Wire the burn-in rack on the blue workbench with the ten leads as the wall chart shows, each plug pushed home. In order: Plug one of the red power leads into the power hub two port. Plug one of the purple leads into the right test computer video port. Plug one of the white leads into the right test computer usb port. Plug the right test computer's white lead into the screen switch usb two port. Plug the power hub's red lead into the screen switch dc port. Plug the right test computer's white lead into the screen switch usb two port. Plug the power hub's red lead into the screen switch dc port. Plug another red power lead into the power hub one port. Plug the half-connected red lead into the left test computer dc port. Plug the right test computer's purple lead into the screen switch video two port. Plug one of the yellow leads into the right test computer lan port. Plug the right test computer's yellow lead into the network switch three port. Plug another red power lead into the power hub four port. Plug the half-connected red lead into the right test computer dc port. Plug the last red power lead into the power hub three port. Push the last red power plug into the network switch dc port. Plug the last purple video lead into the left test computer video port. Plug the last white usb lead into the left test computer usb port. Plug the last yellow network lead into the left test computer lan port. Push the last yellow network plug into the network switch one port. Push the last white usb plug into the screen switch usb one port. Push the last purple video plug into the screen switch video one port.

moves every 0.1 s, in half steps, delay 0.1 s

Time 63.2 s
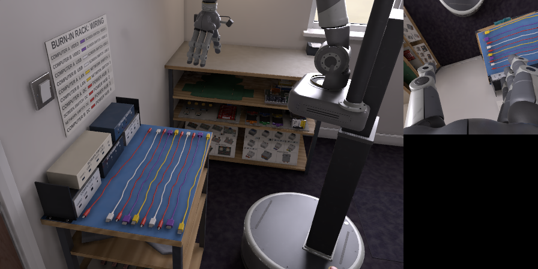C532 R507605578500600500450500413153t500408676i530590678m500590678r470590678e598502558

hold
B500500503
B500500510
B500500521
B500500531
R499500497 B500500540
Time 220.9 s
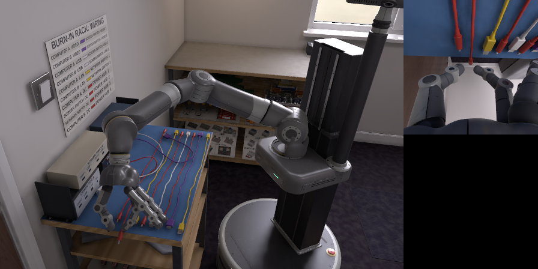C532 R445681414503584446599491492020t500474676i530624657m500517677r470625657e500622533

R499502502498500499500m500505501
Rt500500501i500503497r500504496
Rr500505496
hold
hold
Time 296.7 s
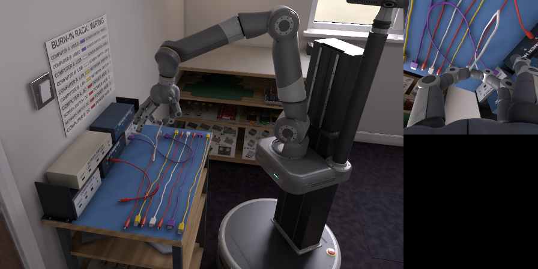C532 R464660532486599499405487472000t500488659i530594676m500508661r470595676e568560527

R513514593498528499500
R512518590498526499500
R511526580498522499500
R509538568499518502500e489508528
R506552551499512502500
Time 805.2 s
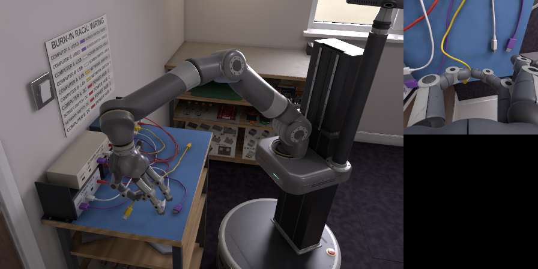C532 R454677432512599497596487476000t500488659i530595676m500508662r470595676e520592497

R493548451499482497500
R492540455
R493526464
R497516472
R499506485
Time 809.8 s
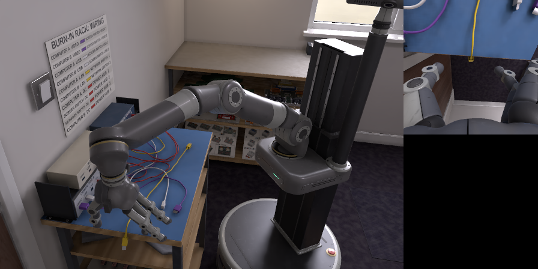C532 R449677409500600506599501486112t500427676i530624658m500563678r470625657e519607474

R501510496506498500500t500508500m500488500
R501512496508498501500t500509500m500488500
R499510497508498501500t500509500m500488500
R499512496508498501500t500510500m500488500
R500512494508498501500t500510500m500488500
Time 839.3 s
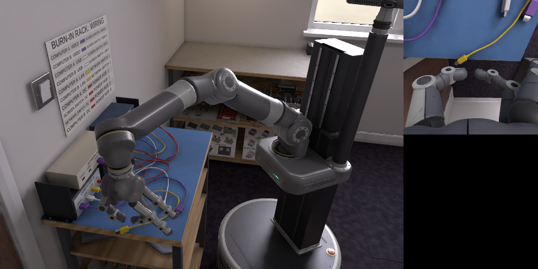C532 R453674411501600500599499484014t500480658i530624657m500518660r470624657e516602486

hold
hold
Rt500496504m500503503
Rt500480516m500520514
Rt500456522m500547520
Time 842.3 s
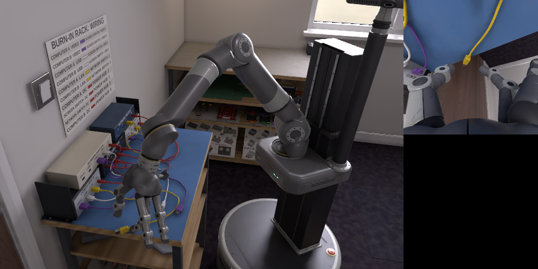C532 R452678415464588469570503428049t500455676i530624657m500527678r470625657e530579511

R500506506489520513500t500512500m500496500
R503504505490518511500t500512500
R503502505492516512500t500513500
R501504504494514511500t500505499i500499501m500492498r500499501
R501504503495512509500t500514495i500495504m500477491r500494505
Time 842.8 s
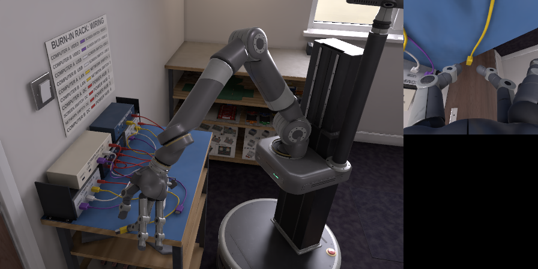C532 R452679416449580469556503417025t500471676i530624658m500519677r470624657e540573505

R501500503497510508500t500504499i500500499m500496499r500500501
R501500503498508506500t500512497i500496503m500491496r500496503
Rt500498502i500504497m500514505r500503497
R500500500499502502500i500503498
R502500501
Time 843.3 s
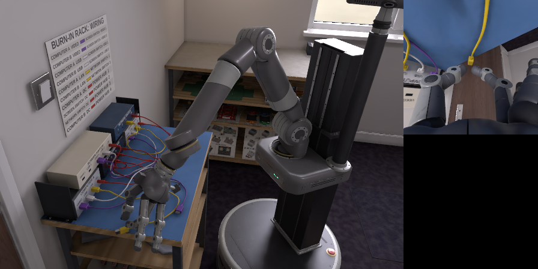C532 R452679417444578470551503414018t500477675i530624657m500518677r470623658e544571501

hold
hold
hold
R498502499
R496514499501502504500
R495528496499502510500
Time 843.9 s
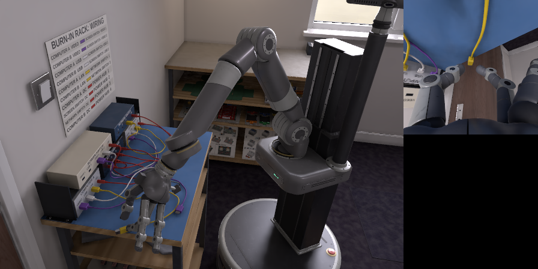C532 R451680417443577470550504414024t500475676i530625657m500523678r470624657e544572499

R496532494498502512500
R495528496498502512500
R499516497
R501508498
hold
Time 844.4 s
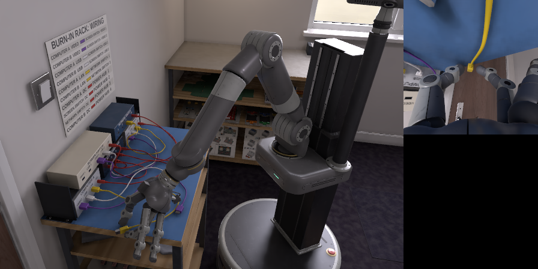C532 R450685416437572470549507413025t500475675i530625657m500523678r470624657e547572492

hold
hold
R493508496t500500501
R487508494
R487508494t500499501
R493508496
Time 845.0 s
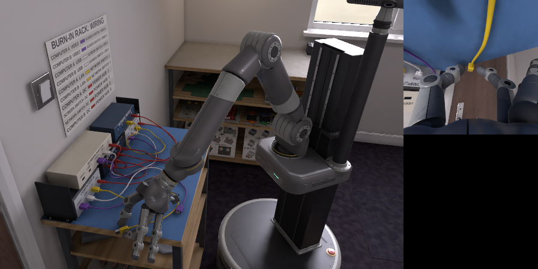C532 R449685416437572471549508413023t500476675i530625657m500523678r470624657e546573491

hold
Rt500498502
Rt500502501m500496500
Rt500504501m500495500
Rt500505500m500495500
Rt500505500m500495500
Rt500505500m500495500
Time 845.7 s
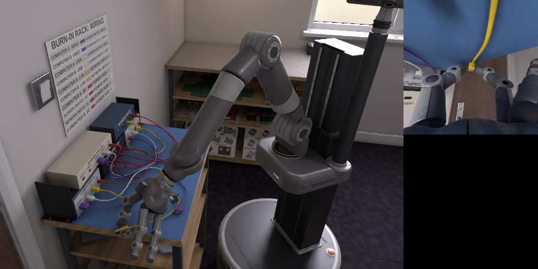C532 R449685416436572471548508413016t500478676i530625657m500517678r470624657e546573491

Rt500505500m500495500
Rt500506500m500494500
Rm500498500
Rt500514494i500498502m500480490r500498502
Rt500527486i500494505m500461476r500496504
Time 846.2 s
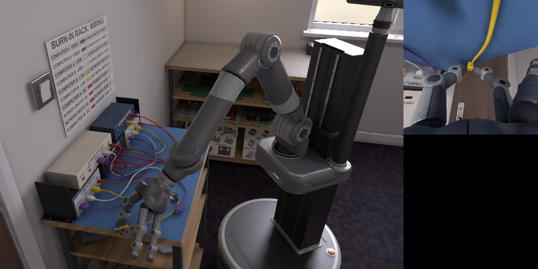C532 R449685416436571471548508413009t500480677i530624657m500512678r470624657e546573491

Rt500538477i500493506m500450462r500493506
Rt500537479i500492506m500452465r500492506
Ri500492506m500451464r500492506
Ri500492506r500492506
Ri500492505r500492505
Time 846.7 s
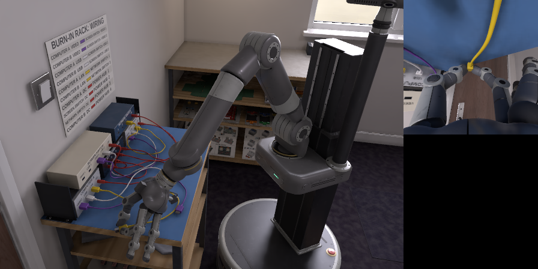C532 R448685416436571471548508413006t500482675i530613667m500511677r470613666e545573491

R504506495i500492505r500492505
R505488497501496496500i500492505r500492505
R509468503502492494500i500492505r500492505
R512456515504486493500t500535480i500493504r500492504
R518458516507478492500i500496502r500492504
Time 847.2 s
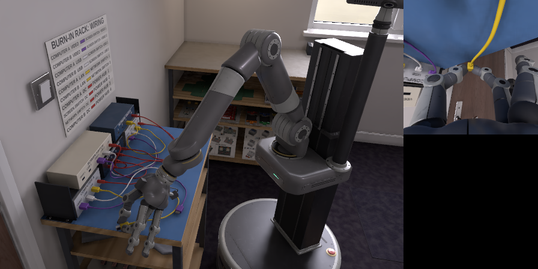C532 R450679417440574469554508416006t500482675i530601674m500511677r470601673e546571497

R522466516509474492500
R528474518508470494500i500498501r500496502
R530480516508468494500
R530482518510468495500
R532480517512466496500
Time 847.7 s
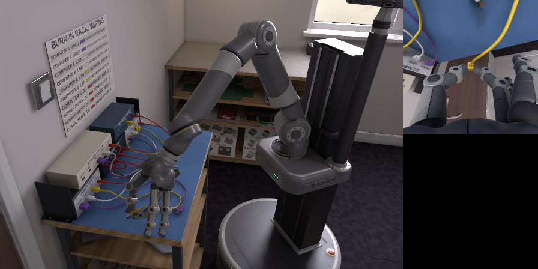C532 R458672421454580461575512435006t500482675i530598675m500511677r470595676e545569515

R536478518512462496500
R539478517516460497500
R537486504520466503500
R535496478525476513500
R530508461528486518500
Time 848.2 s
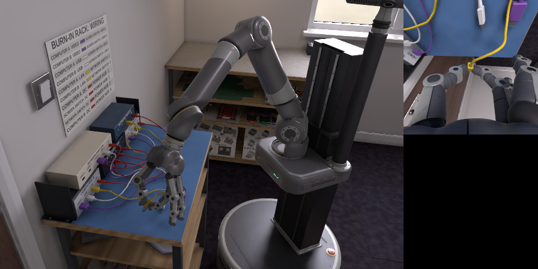C532 R468668423463585463590524464006t500482675i530598676m500511677r470595676e545569522

R522514453527496521500e506500432
R516518451526502523500e490510434
R515520448525504525500e479518430
R514522450525504527500e475524429
R510522463523504527500e483524429
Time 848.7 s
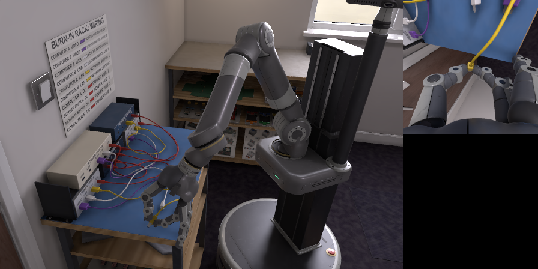C532 R473673410446582484583550474006t500482675i530600674m500511677r470595676e542572503

R503526478522504524500
R501522485520502521500t500532483m500454469r500499501
R501522492518502521500t500527486m500460475r500497501
R499524496518502523500t500530484i500494503m500458472r500498501
R497526495518502523500t500533482i500494503m500453467r500499500
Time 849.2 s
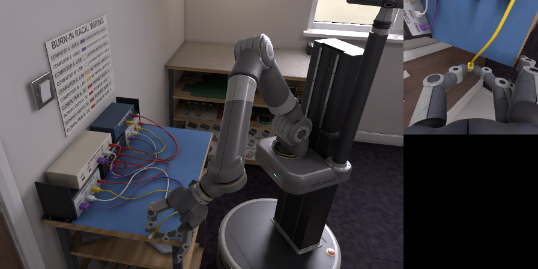C532 R474679406431572500571568484006t500482675i530605671m500511677r470593677e541577488

R497524495516502522500t500535480m500451464r500501499
R499524496514502521500i500493504
R499526496513502519500i500492504r500502499
R499530497511502516500
R499528502509502511500
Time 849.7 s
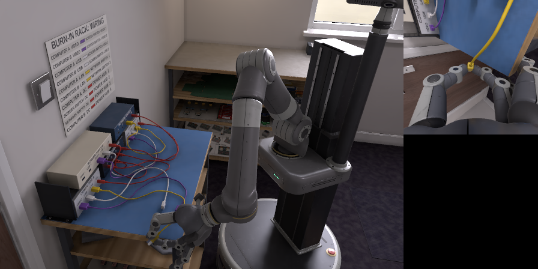C532 R473687405419558511558581493006t500483675i530599675m500511677r470594676e541584474

R501524503506500508500i500494502m500451465
Rt500530484i500494502m500457472r500498501
Rt500529485i500496502r500499501
R499500504t500533482i500499501m500453467
Rt500535480m500451464
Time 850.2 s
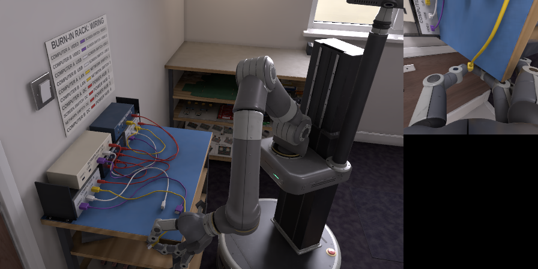C532 R473689405418556512556583493006t500483675i530595676m500511677r470594677e541586471

Ri500499500r500501500
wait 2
Rt500524489m500465480
Rt500506498i500500501m500491497
Rt500499500i500500501m500501500
Rt500498500i500499500m500502500
Rt500497499i500499500m500502499
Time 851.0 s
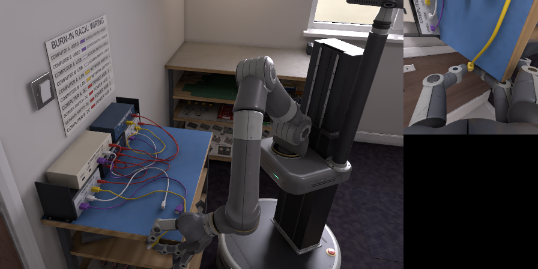C532 R473689405418556512556583493011t500480675i530595676m500515678r470595677e541586471

Rt500495499i500503498m500505499r500503498
Rt500492500i500509496m500509500r500516491
Rt500495501i500518490r500519489
Rt500499501i500528482m500504501r500519488
R501500503501500498500r500515489
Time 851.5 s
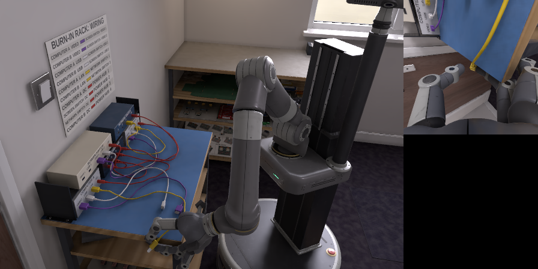C532 R473689405418556512555583493026t500474675i530612667m500523678r470613666e541586471

Ri500520482r500511491
Ri500506494
Ri500502498r500504497
Ri500499501
R500500500
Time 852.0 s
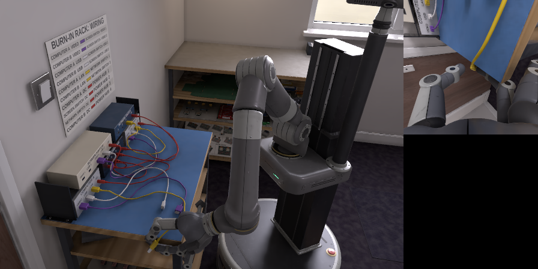C532 R473689405418556512556583494025t500475676i530624657m500523678r470625657e541586471

R503498499i500501499
R513490492
R525480487499500497500
R526474485497504489500
R518472489497508476500e492490523
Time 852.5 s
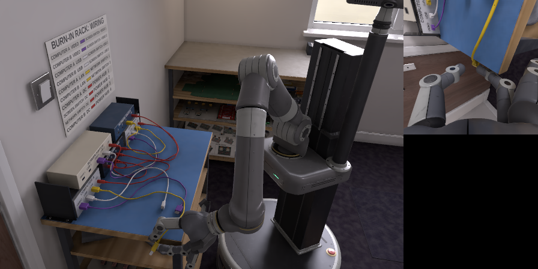C532 R478685403420559512559580492024t500475676i530623658m500523678r470625657e543584472

R503474497494512462500
R490476505490514453500
R484476505488516448500t500499500
R484478505486516447500
R483478507482516446500
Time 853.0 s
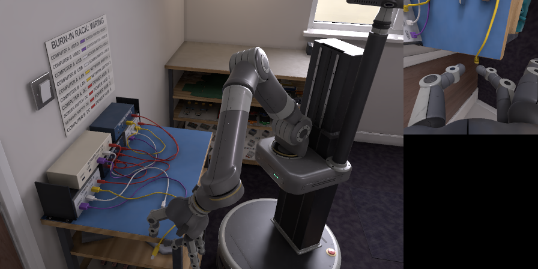C532 R477679403459590513587543475025t500475676i530623658m500523678r470625657e535584482

R482480509482516448500
R483482507482516452500
R487486506482514458500e451534528
R489488507485512468500
R492492506490508478500
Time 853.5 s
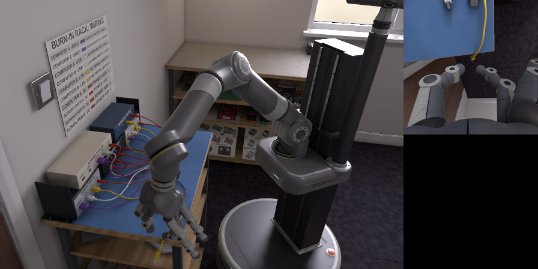C532 R474675405495600502592506461025t500474676i530623658m500523678r470625657e523591490

R497498501496504488500
hold
hold
hold
hold
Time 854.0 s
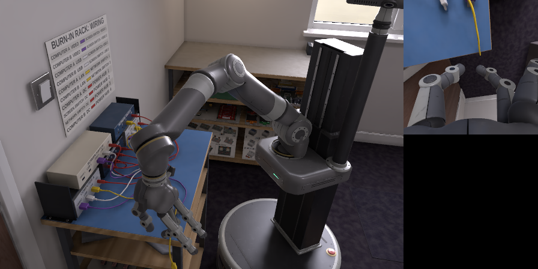C532 R474674405500600500591500459025t500474676i530623658m500523678r470625657e521593491

hold
hold
hold
hold
hold
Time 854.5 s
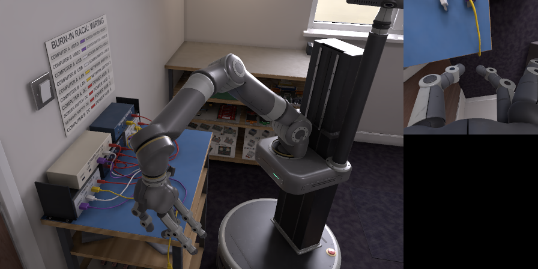C532 R474675405500600500591500459025t500474676i530623658m500523678r470625657e521593491

hold
hold
hold
hold
hold
